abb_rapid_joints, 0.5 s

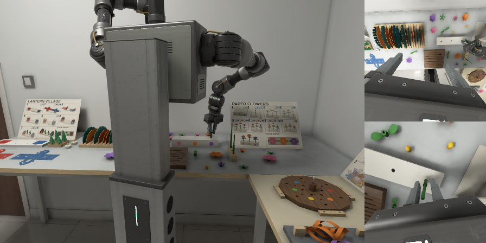R joints 85 21 -120 97 -48 -14 118, 518 -128 91, 15 16 -98, 71 -70 -1, 26. L joints 147 25 -124 104 -73 47 161, 471 228 543, 0 0 -100, 0 -100 0, 110. Torso joints 854. Base. Camera -741 -369 474, 92 32 -24, 32 -95 -1
T_ROB_R: MoveAbsJ [84.8,20.6,-119.7,97.0,-47.9,-14.2,117.9], vmax, fine, tool0;
T_ROB_R: g_MoveTo 25.6;
T_ROB_L: MoveAbsJ [147.2,24.7,-124.2,104.3,-72.7,47.5,161.0], vmax, fine, tool0;
T_ROB_L: g_MoveTo 110.0;
Set_torso [854.2];
Set_base [0.0,0.0,0.0];

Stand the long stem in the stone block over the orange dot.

T_ROB_R: MoveAbsJ [91.5,22.2,-116.5,103.4,-54.1,-10.8,123.3], vmax, fine, tool0;
Set_base [0.1,0.0,0.0];
